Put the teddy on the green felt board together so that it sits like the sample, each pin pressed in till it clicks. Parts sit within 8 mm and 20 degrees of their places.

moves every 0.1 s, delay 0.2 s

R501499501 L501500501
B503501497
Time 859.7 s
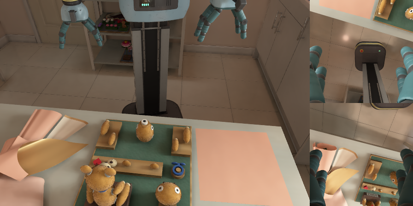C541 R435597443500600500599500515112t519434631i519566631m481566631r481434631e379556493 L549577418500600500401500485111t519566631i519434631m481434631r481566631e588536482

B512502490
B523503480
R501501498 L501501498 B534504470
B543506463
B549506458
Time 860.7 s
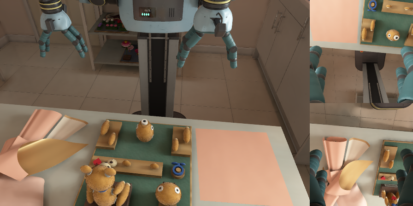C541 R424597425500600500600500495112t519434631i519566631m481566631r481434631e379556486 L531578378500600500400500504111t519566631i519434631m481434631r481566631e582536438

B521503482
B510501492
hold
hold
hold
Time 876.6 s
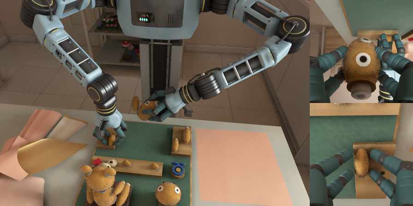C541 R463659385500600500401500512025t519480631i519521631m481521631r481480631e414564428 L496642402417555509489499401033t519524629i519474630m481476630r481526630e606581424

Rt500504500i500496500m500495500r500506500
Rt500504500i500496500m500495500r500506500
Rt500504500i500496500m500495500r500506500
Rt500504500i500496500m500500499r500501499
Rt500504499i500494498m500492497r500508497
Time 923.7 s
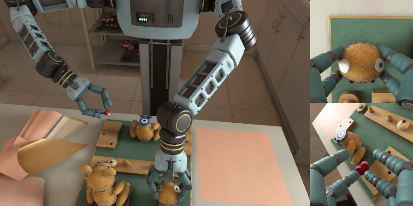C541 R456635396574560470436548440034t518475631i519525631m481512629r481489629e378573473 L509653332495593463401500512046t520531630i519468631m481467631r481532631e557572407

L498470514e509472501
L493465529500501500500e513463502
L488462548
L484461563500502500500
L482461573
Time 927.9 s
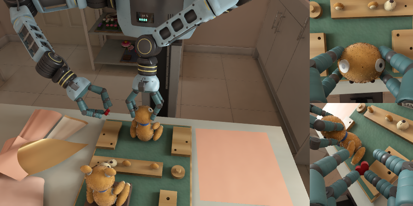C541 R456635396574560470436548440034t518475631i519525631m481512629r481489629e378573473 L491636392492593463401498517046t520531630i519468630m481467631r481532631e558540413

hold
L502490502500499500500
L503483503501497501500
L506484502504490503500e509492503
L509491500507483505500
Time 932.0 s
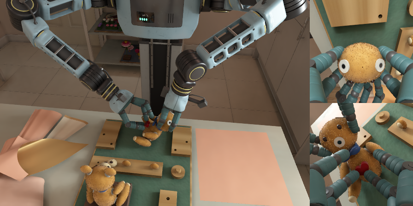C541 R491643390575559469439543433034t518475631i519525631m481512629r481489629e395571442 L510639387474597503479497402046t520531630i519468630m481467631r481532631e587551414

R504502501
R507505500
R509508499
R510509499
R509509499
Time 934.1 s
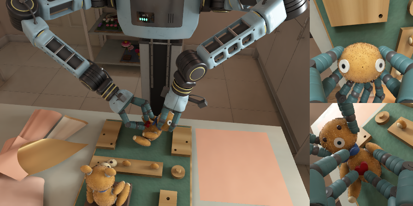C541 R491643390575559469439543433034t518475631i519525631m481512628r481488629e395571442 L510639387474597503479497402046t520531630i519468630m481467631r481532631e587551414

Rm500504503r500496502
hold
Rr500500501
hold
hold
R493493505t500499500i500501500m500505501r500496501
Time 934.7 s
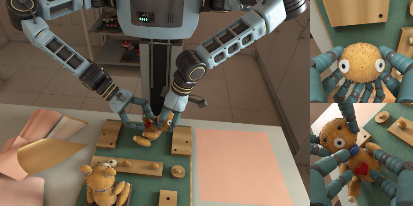C541 R491643390575559469439543433034t518475631i519525631m481521630r481478630e395571442 L510639387474597503479497402046t520531630i519468630m481467631r481532631e587551414

R485487507501501500500m500505500r500495500
R479485506504507501500e486486516 Le500501500
R479486503508515501500e490479512
R482490497512524501500r500499500
R485493490516533502500
R485496483519541502500
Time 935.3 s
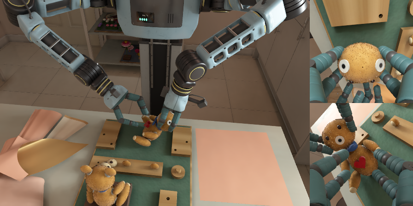C541 R486639391573560467435544438035t518474631i519526631m481526631r481474631e391568447 L510639387474597503479497402046t520531630i519468630m481467631r481532631e587551414

R483496477520546502500
R483496476520548502500e509513489
R485497476520548503500e517506479
R486498477521548503500e522500473
R487498478521548503500e526497470
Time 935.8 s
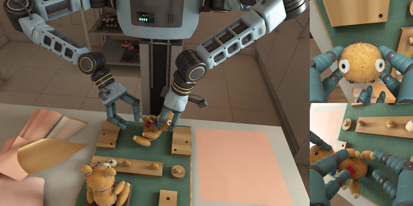C541 R479638385550573453415552489036t518474631i519526631m481526631r481474631e390575449 L510639387474597503479497402046t520531630i519468630m481467631r481532631e587551414

R487498478521548503500
R487498478522547503500
R487498478522547503500
R487498478522547503500
R487498478522546503500
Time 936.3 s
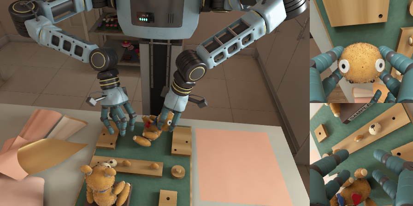C541 R472638375516588454428542555036t518474631i519526631m481526631r481474631e399574439 L510639387474597503479497402046t520531630i519468630m481467631r481532631e586551414

R487498477522546503500
R487502477521546502500
R487509478521545502500
R489519483517537502500
R492529489512526502500
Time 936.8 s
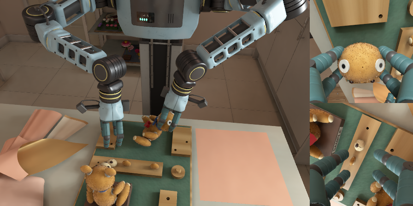C541 R466638366492598481477516596036t518474631i519526631m481526631r481474631e415574428 L510639387474597503479497402046t520531630i519468630m481467631r481532631e587551414

R496528495506515501500
R498519498
R499509500
R499503501
hold
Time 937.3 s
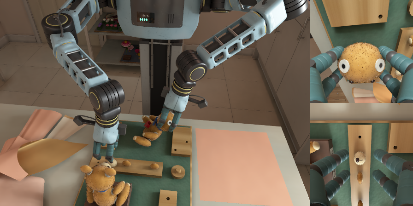C541 R463646362487599502511500599036t518474631i519526631m481526631r481474631e428579424 L510639387474597503479497402046t520531630i519468630m481467631r481532631e587550414

hold
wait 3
R499499502
hold
hold
R499499501
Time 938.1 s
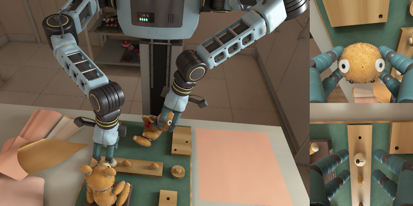C541 R463648362487599501512500599036t518474631i519526631m481526631r481474631e428579424 L510639387474597503479497402046t520531630i519468630m481467631r481532631e587551414

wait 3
R497512501
R495524500
R494530500
R495527500
R497518501
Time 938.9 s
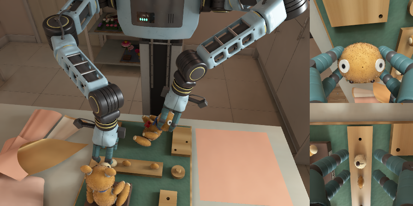C541 R462651362487599502512500599036t518474631i519526631m481526631r481474631e428581424 L510639387474597503479497402046t520531630i519468630m481467631r481532631e587551414

hold
hold
hold
hold
Rm500492500r500508500
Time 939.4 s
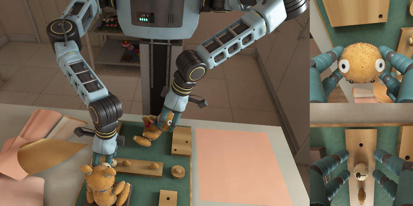C541 R461658361487599502512500599036t518474631i519526631m481526631r481474631e430584424 L510639387474597503479497402046t520531630i519468630m481467631r481532631e587551414

Rm500489498r500512498
Rm500488498r500512498
Rm500489498r500512498
Rm500490498r500511498
Rm500489497r500512496
hold
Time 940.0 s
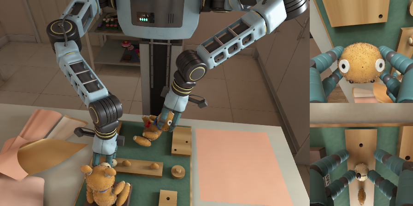C541 R461658361487599501512500599036t518474631i519526631m481517630r481484630e429584424 L510639387474597503479497402046t520531630i519468630m481467631r481532631e587551414

hold
hold
R500493501
R500487501
R500481501
R500478502499499500500
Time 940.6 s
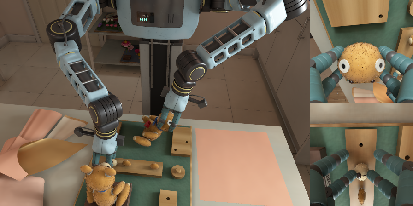C541 R461657361487599501512500599036t518474631i519526631m481516630r481485630e429584424 L510639387474597503479497402046t520531630i519468630m481467631r481532631e587551414

R502476507496494497500
R506475512491487493500
R511476519484478488500
R514477525479472484500
R517478530475467481500
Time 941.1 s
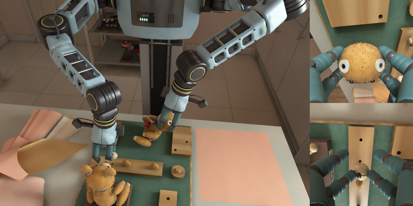C541 R462649363490599495505506600036t518474631i519526631m481516630r481485630e423580425 L511639387474597503479497402046t520531630i519468630m481467631r481532631e587551414

R518479532474465480500
R519479532473464480500e446500544
R520479532473464479500e454504545
R520479531473464479500e460504545
R520480530473464479500
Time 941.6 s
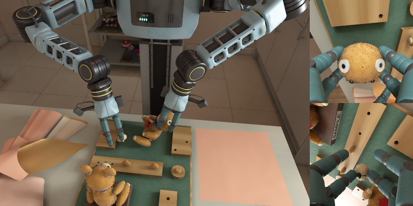C541 R469641373523591465468541586036t518474631i519526631m481516630r481485630e400579438 L510639387474597503479497402046t520531630i519468630m481467631r481532631e587551414

R520480530473463479500
R520481529473463479500
R521482527472464479500
R522484522473467480500
R526492512478476484500
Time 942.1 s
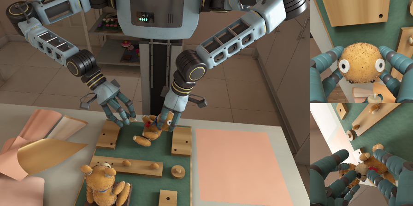C541 R478633384565565460451575544036t518474631i519526631m481516630r481485630e387581454 L510639387474597503479497402046t520531630i519468630m481467631r481532631e587551414

R529499503484484488500
R524503498
R515503498
hold
hold
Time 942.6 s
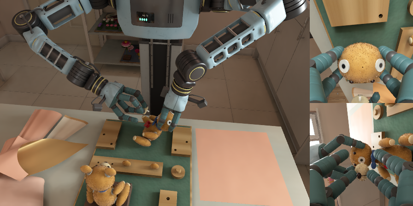C541 R488631388584543468458590511036t518474631i519526631m481516630r481485630e388589457 L510639387474597503479497402046t520531630i519468630m481467631r481532631e587551414

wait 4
R501500501
hold
hold
R505502499
R509505497
R513507496
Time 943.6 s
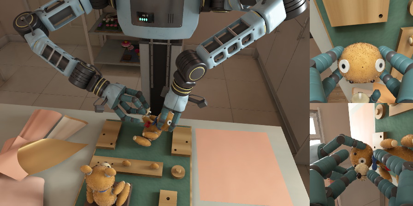C541 R489631388585542468459590511036t518474631i519526631m481516630r481485630e388591457 L510639387474597503479497402046t520531630i519468630m481467631r481532631e587551414

R515507496
R514507497
R513506498
R511504499
R509503499
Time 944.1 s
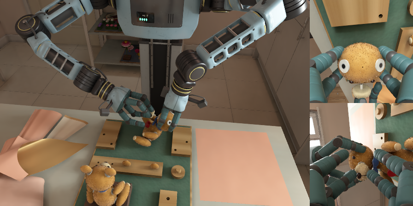C541 R494633386585542468459590511036t518474631i519526631m481516630r481485630e391592453 L510639387474597503479497402046t520531630i519468630m481467631r481532631e587551414

R506502500
hold
hold
R501500501
hold
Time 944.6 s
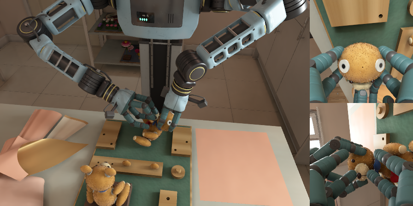C541 R497635385585542468459590511036t518474631i519526631m481516630r481485630e393593451 L510639387474597503479497402046t520531630i519468630m481467631r481532631e587551414

hold
R506502500
R510504499
R514506498
R516507498
